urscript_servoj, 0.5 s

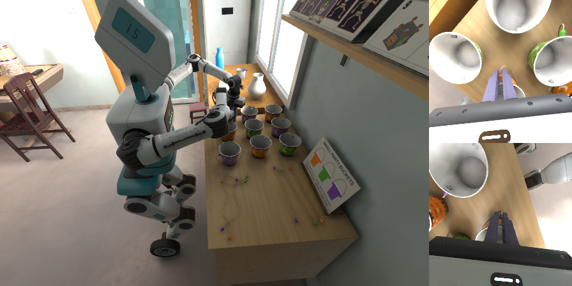R joints 99 -11 -97 75 -79 84 -152, 389 135 88, 0 0 -100, -84 53 0, 10. L joints 108 50 -111 99 -80 81 104, 473 266 87, 0 0 -100, 85 -53 0, 10. Torso joints 266. Base. Camera 322 -734 799, 2 75 -67, 100 -6 -4
servoj([1.7357, -0.1990, -1.7010, 1.3137, -1.3704, 1.4587, -2.6574]) # right
rq_move(235) # right
servoj([1.8860, 0.8770, -1.9445, 1.7357, -1.3906, 1.4143, 1.8146]) # left
rq_move(235) # left
set_torso([0.266])
set_base([0.000, 0.000, 0.0000])

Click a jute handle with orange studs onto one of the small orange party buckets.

servoj([1.7335, -0.2244, -1.6983, 1.2640, -1.3684, 1.4649, -2.6803]) # right
rq_move(255) # right
servoj([1.8905, 0.8714, -1.9397, 1.7612, -1.3869, 1.4157, 1.8444]) # left
rq_move(255) # left
set_base([0.000, 0.000, -0.0001])
